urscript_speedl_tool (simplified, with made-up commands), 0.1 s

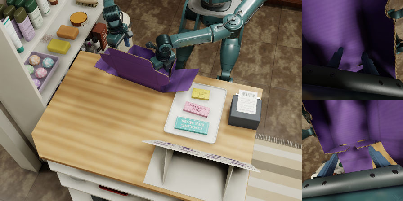R -182 1123 1079, 11 99 -7, -45 -1 -90, 83. L -2 1216 1020, -6 100 8, 83 0 56, 50. Base. Camera 2051, -4 82 58, 100 4 0

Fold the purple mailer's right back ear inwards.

right: speedl(in_tool([0.000, 0.000, 0.000, 0.00, 0.00, 0.00]), a=5)
right: rq_move(62)
left: speedl(in_tool([0.000, 0.000, 0.000, 0.00, 0.00, 0.00]), a=5)
left: rq_move(139)
set_base([0.000, 0.000, 0.00])
